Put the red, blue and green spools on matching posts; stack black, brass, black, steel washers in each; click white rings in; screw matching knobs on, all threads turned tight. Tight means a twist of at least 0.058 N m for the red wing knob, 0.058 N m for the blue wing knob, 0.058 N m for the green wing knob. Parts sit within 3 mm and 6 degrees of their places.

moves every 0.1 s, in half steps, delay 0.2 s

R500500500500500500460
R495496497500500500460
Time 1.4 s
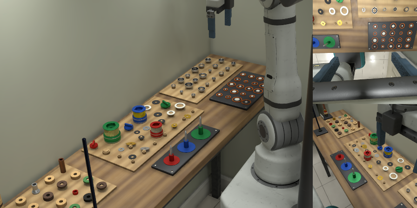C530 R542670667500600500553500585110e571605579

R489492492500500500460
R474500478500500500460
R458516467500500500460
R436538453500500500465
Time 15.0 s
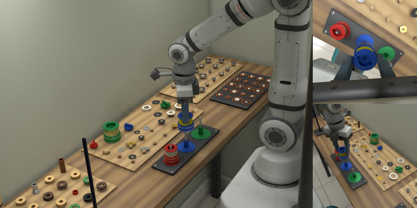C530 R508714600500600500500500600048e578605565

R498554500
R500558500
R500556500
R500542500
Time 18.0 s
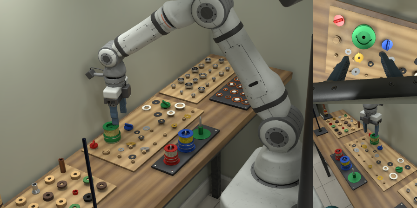C530 R450722618500600500531500595065e526620587

R484504507502510500500
hold
R500500500
hold
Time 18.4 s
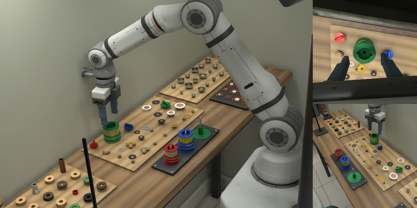C530 R445724620500600500538500592065e522623588

hold
R500512498
R500524498
R500538498
R500540500
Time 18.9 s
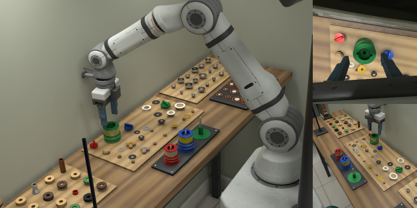C530 R445726620500600500538500592065e521623588

R502532498
R500518500
R500506500
hold
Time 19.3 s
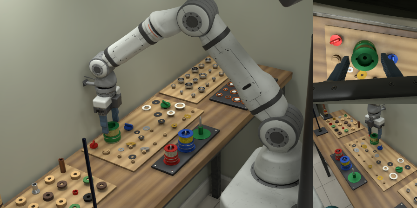C530 R445732620500600500538500592065e519625589

hold
hold
R500498500500500500486
hold
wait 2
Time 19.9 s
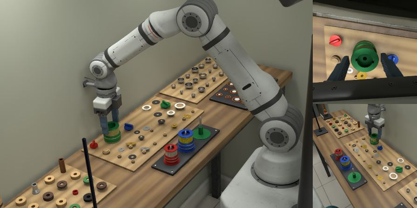C530 R445732620500600500538500592064e519625589

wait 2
R500494500500500500495
R500482500
R510462500
R525444499
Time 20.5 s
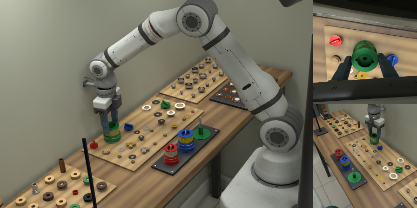C530 R445732620500600500538500592055e519625589

R553434498
R586436499
R613446498
R625456496
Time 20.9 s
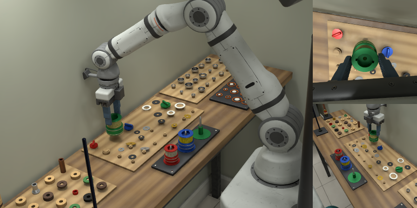C530 R452721620500600500538500592055e530617586

R627468497
R629476497
R631482498
R631486498
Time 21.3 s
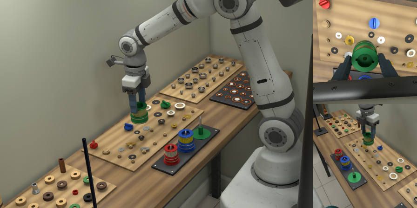C530 R473713619499600500538500592055e546610581

R631490498
R627496497
R613500498
R592504498
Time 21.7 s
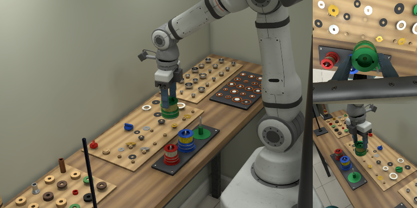C530 R502710619499600500538500592055e570605570

R566506499
R541506500
R520504502
R506502501500502500500
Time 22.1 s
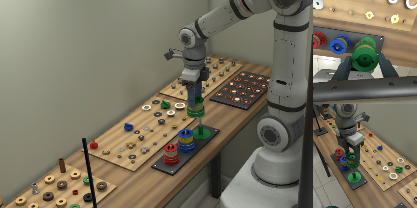C530 R518711618499600500538500592055e578605564

hold
hold
hold
R500510502
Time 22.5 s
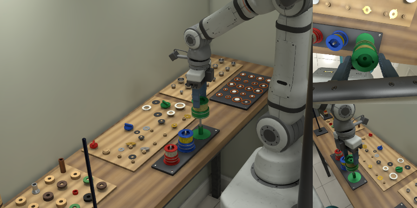C530 R520711618500600500539500592055e579605563

R498522502
R498536502
R500544500
R500548500
R500546500500498500500
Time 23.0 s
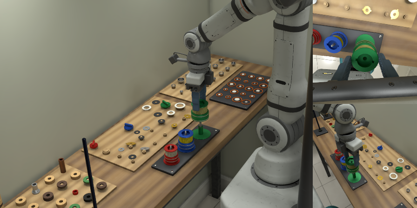C530 R520715619500600500539500592055e576604565

R500546500
R500544500
R500534500
R500518500
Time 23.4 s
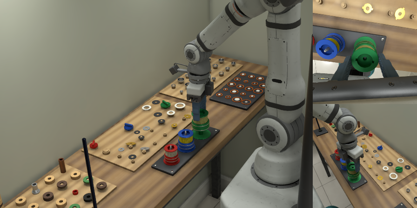C530 R520726619500600500538500592055e570605572

R500506498
hold
hold
R500500500
